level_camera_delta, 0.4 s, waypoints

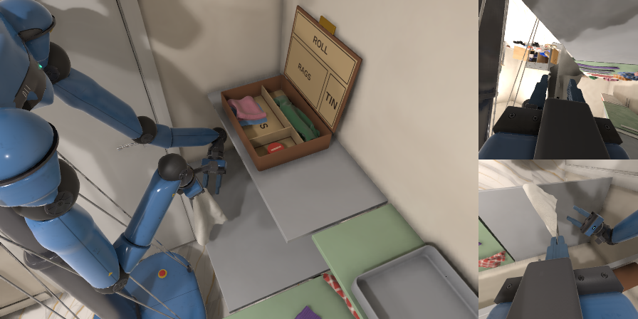R -177 852 617, 13 93 35, -49 -24 84, 2. L -169 1052 756, -14 47 -87, 99 0 -15, 41. Base. Camera 1196, -4 75 65, 100 5 0

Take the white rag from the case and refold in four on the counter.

R500499500500500500498 L482500483494492500488 B500500500
